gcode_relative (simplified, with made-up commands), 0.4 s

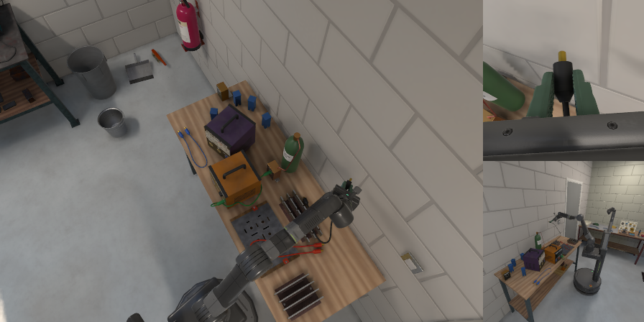R 829 -27 432, 77 34 -54, 31 -94 -15, 20. Base. Camera 142 -161 1793, 28 35 -90, 76 -65 -2

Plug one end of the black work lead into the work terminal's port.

G91 G1 X-0.5 Y5.4 Z104.6 A2.8 B-3.6 C-8.3 S0.1
